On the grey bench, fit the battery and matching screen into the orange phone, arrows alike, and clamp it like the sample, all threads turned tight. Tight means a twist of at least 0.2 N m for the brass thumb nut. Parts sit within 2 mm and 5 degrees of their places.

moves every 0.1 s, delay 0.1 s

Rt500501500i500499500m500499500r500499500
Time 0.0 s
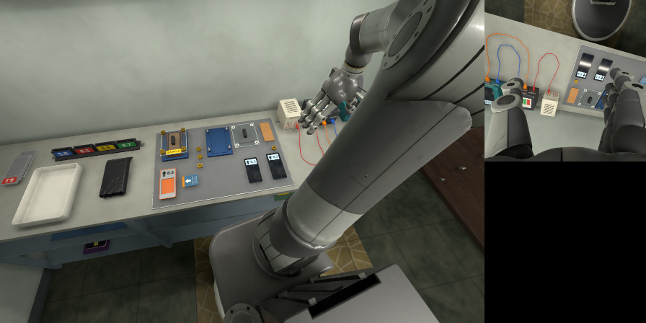C557 R579630380500600500407500464152t500408676i530590678m500590678r470590678e549525293

R496502499t500509500i500491500m500491500r500491500
R490504499t500512500i500488500m500488500r500488500
R480508498t500511499i500489499m500489499r500489499
R469513496500501500500t500508499i500490499m500490499r500490499
R461517495500502500500t500507500i500489500m500489500r500489500
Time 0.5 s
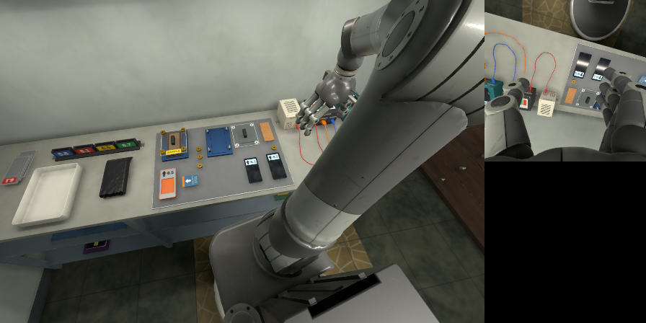C557 R572633379500600500407500464134t500420676i530577678m500577678r470577678e547524292

R455520494t500506500i500488500m500488500r500488500
R453521494500501500500t500507500i500488500m500488500r500488500
R452521494500502501500t500507500i500488500m500488500r500488500
R452520494t500508499i500488500m500488500r500488500
R452521493500501501500t500509499i500488500m500488500r500488500
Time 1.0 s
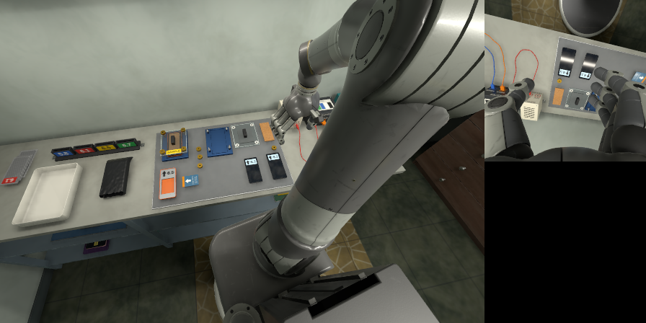C557 R544645376500600500405500468103t500431676i530557678m500557678r470557678e539523293

R452521493500502500500t500510499i500488500m500488500r500488500
R453521494t500510500i500495500m500495500r500495500
R453521494500501501500t500511500i500495500m500495500r500495500e503504514
R452521494500502501500t500511500i500496500m500496500r500496500e504505517
R452520494t500511500
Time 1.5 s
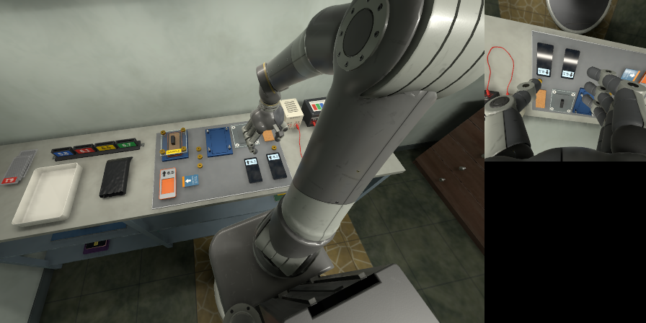C557 R518657372500600500404500471078t500445676i530546678m500546678r470546678e539524300

R452521494500501501500t500502500
R452521494500502501500t500510499i500493499m500493499r500493499
R453521494t500501500i500499500m500499500r500499500
R453520494501501501500t500511499i500495500m500495500r500495500
R452521494501502501500t500502500i500503500m500503500r500503500
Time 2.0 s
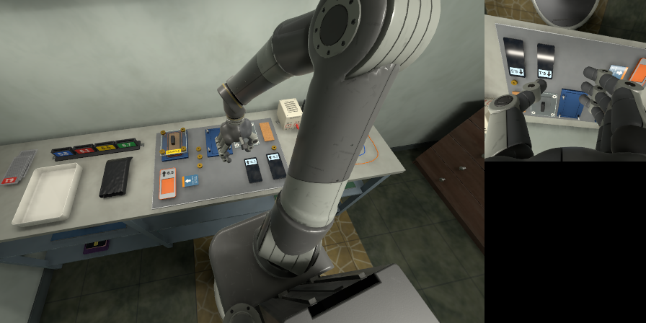C557 R491669369500600500404500474065t500453675i530541678m500541678r470541678e535530315

R452521494500502501500
R453521494i500503500m500503500r500503500
R453520494500501501500
R452520494501502501500
R452521493501502501500
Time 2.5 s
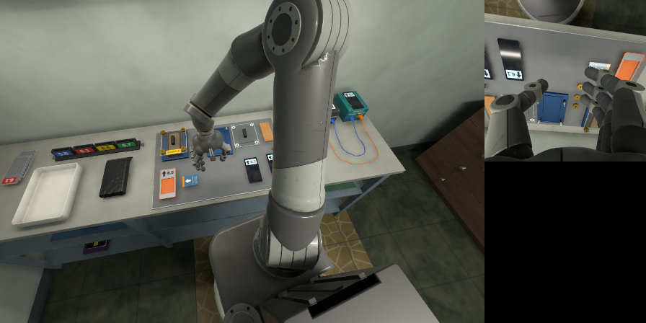C557 R464681366499600500403499477065t500455675i530543678m500543678r470543678e521538331

R452521493
R453520494500501501500
R453520494500502501500
R453520494e466524514
R452521494501501501500e465525512
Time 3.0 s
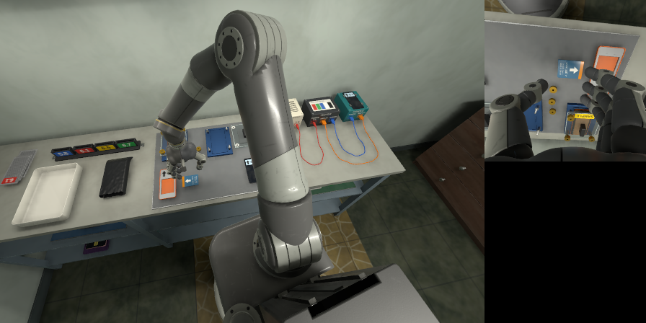C557 R437692362499600499402499480065t500455675i530543678m500543678r470543678e501551340

R453521494501502501500
R454521494
R460519495500501501500
R469516496
R482512498
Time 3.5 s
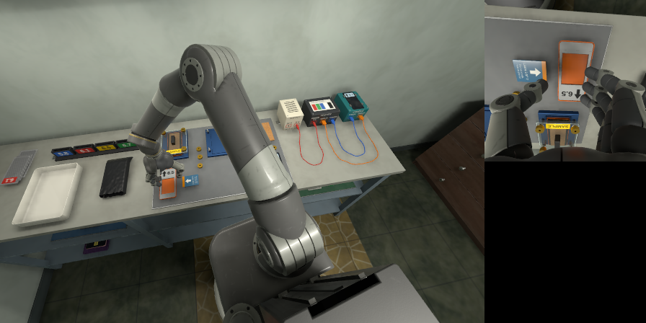C557 R416703360499600499402499482065t500455675i530543678m500543678r470543678e486563343

R493508499
R498504500
hold
R500500500
hold
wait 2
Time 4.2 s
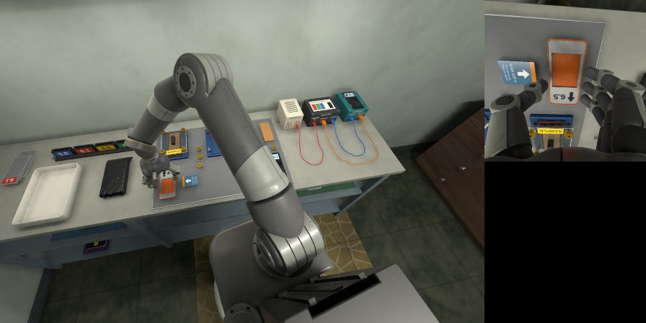C557 R412706359498600499402498482065t500455675i530543678m500543678r470543678e481567344

hold
R500503500
R500507500
R499511500
R499513500
R500512500
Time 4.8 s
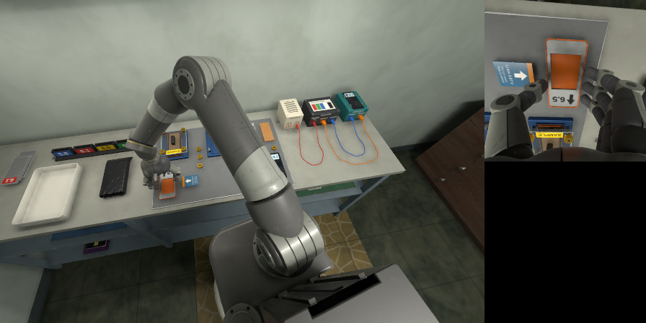C557 R412711359498600499402498482065t500455675i530543678m500543678r470543678e479570345

R500508501
hold
hold
Rt500504500i500496500m500496500r500496500
Ri500495500m500495500r500495500
Rt500505500
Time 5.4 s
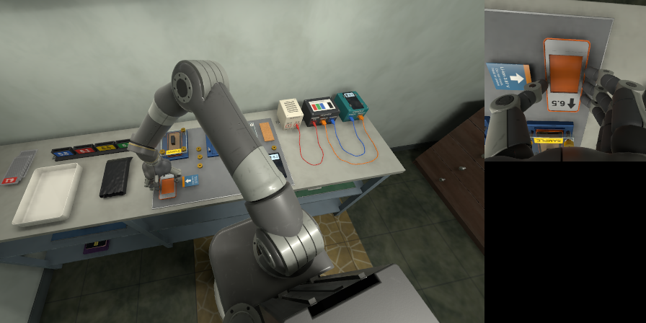C557 R412713359498600500402498482063t500456675i530542678m500542678r470542678e479571345

Ri500495500m500495500r500495500
Rt500505500i500495500m500495500r500495500
Ri500495500m500495500r500495500
Rt500505500i500501500m500501500r500500501
Ri500501500m500501500r500501500
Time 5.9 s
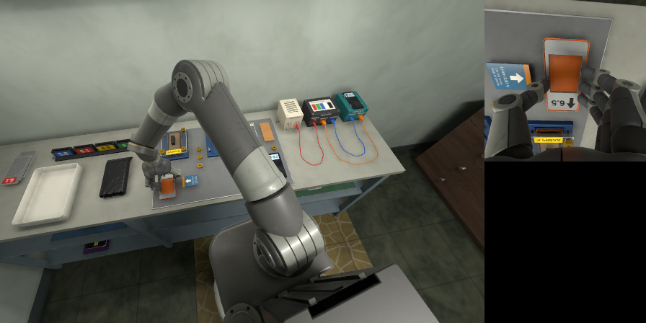C557 R411712359498600500402498482054t500460676i530537678m500537678r470537678e479571345

Rt500504500
Rt500505500
hold
Rt500504500
Rt500499500
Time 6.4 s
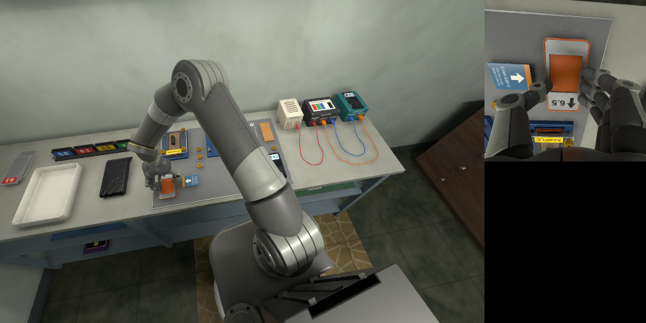C557 R412712359498600500402498482050t500465676i530538678m500538678r470538678e478571345

Rt500505499i500497499m500497499r500497499
Rt500510498i500494499m500494499r500494499
Rt500514497i500492499m500492499r500492499
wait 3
R500500500
R500498500
R500494500
R501490500
R501486500
R500484500
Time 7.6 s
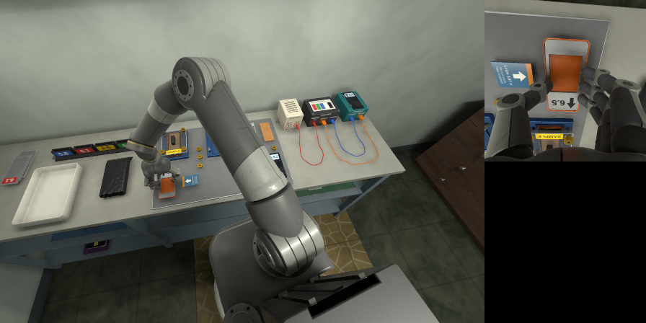C557 R412708359498600500402498482050t500465676i530538678m500538678r470538678e480568344

R500485500
R500486500
R500489499
R500493499
R500496500
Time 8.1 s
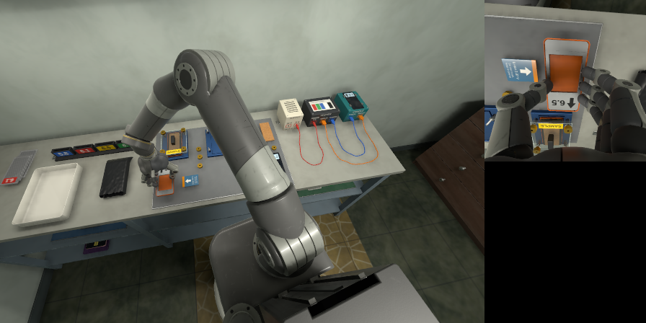C557 R412702359498600500402498482050t500465676i530538678m500538678r470538678e482565343

hold
hold
hold
R504496504
R508493510
R516493519
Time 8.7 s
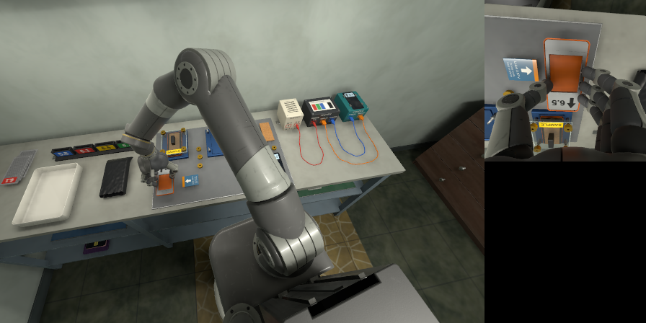C557 R413701360498600500402498482050t500465676i530538678m500538678r470538678e483564343

R524495527500501500500
R530497534
R533498538e526501514
R534499540e527503514
R535499540e525504512
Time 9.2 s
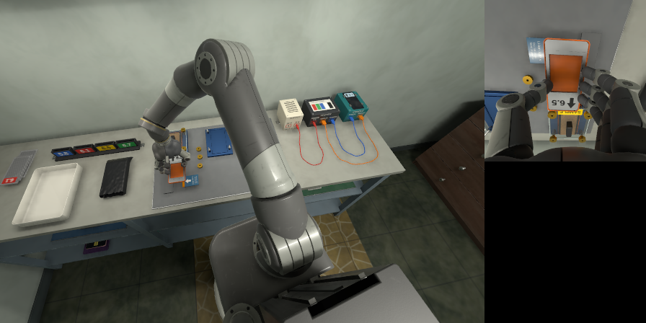C557 R428699378498600500401498483050t500465676i530538678m500538678r470538678e497563349

R534499539500501499500e524504511
R534499539
R534499539501501500500
R534499539
R535498539
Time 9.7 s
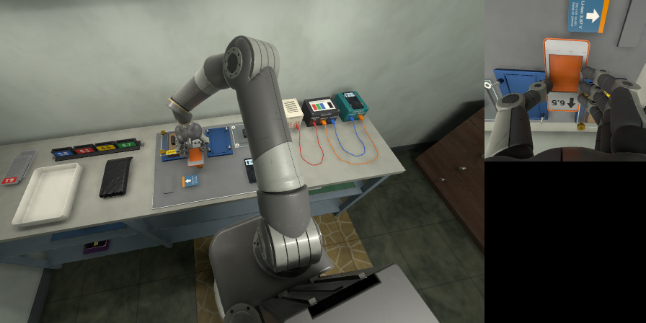C557 R445698397498600500401498484050t500465676i530538678m500538678r470538678e508565354

R534499539
R534500539500501500500
R532501537
R526505530
R517508521
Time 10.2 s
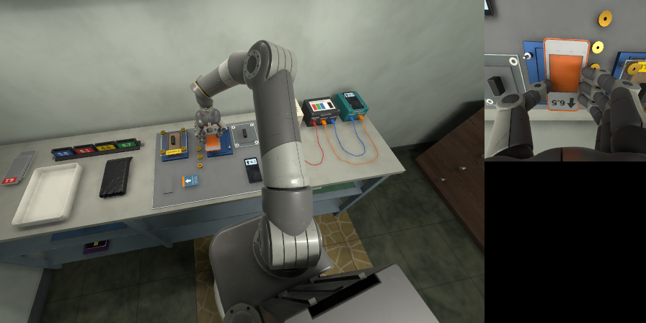C557 R464698419498600500401498485050t500465676i530538678m500538678r470538678e518571359

R509509510
R502506503
R500503500
hold
hold
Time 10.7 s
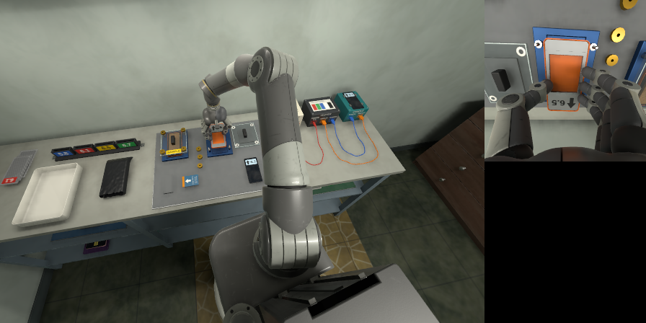C557 R469702425498600500401498485050t500465676i530538678m500538678r470538678e520575362

hold
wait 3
R500502498
R500506497
R500511498
R500514499
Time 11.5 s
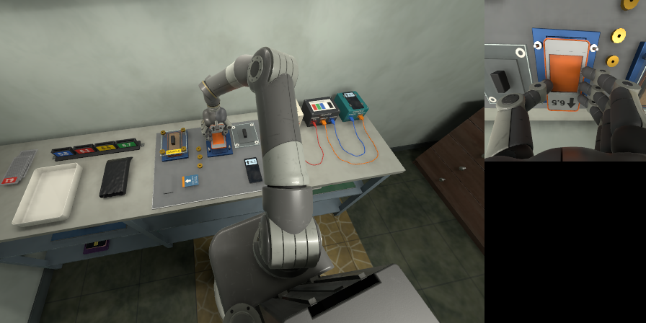C557 R469703424498600500401498485050t500465676i530538678m500538678r470538678e520575362

R500515499
R500513499
R500508500
R500504500
hold
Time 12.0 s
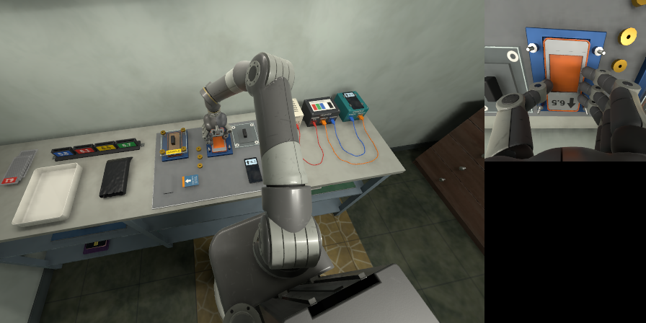C557 R469710424498600500401498485050t500464676i530538678m500538678r470538678e519580364

R500500500
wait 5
Rt500512497i500494499m500494499r500494499
Rt500503498i500499499m500499499r500499499
Rt500493500i500504500m500504500r500504500
R500500500t500490500i500506500m500506500r500506500
Rt500489500
Rt500490500
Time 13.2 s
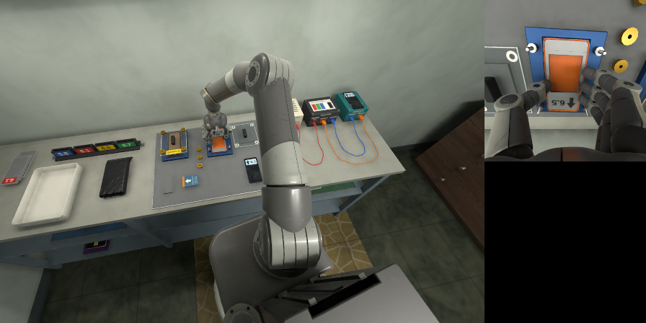C557 R469710424498600500401498485056t500461676i530540678m500540678r470540678e519580364

Rt500495500
Rt500499500
R500498500
R500495500
R500489500
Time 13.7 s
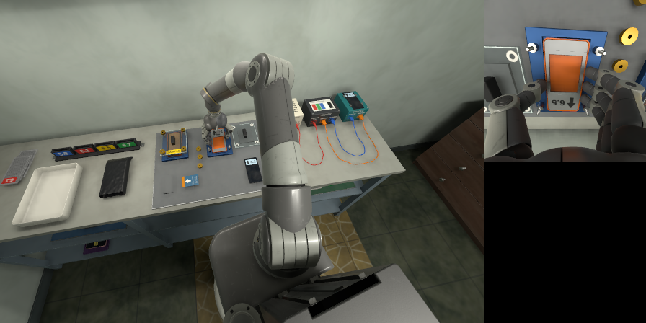C557 R469710424498600500401498485067t500453676i530543678m500543678r470543678e519580363

R500483500e505492497
R500481500t500501500
R501484499
R499489499
R499494500
